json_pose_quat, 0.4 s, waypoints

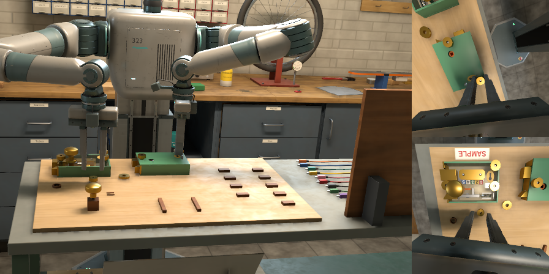R 530 -218 943, 0 0 -100, 15 99 0, 37. L 391 52 941, 0 -1 -100, -99 17 0, 22. Base. Camera 2021 -291 1481, -93 24 -28, 23 97 7
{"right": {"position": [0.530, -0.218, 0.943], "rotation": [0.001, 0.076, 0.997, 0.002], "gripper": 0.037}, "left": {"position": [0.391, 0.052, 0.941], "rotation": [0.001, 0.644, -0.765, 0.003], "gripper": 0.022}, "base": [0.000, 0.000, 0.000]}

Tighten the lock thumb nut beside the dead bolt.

{"right": {"position": [0.530, -0.218, 0.942], "rotation": [0.002, 0.076, 0.997, 0.002]}, "left": {"position": [0.391, 0.055, 0.940], "rotation": [-0.001, 0.181, -0.983, 0.002], "gripper": 0.013}}
